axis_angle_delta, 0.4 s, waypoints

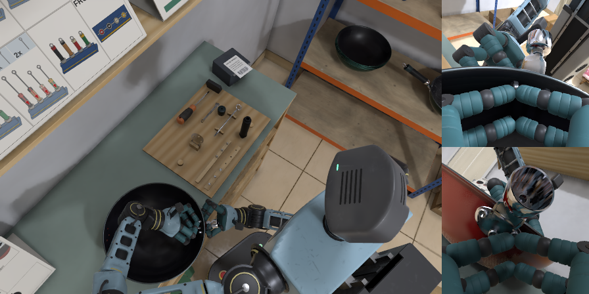R 311 176 65, 44 84 32, 60 -54 59, 0, tips 19 -8 108, 19 7 108, -19 6 110, -19 -7 113. L 295 187 61, -48 -70 -53, -88 41 25, 0, tips 19 7 109, 19 -8 109, -19 -7 109, -19 8 109. Base. Camera 105 348 1090, 32 -34 -88, -60 -80 9

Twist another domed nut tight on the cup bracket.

right position: 0.0 0.0 0.0; rotation: -0.28 -0.55 -0.79 0.4; thumb: 0.0 0.3 -0.1; index: 0.0 -0.5 -0.3; middle: 0.0 -0.2 -0.1; ring: 0.0 0.2 -0.1
left position: 0.5 -0.3 -0.1; rotation: -0.40 -0.84 -0.37 19.3; thumb: 0.0 -0.9 -0.8; index: 0.0 1.3 -1.2; middle: 0.0 1.3 -1.1; ring: 0.0 -1.3 -1.1
base: 0.0 0.1 0.0
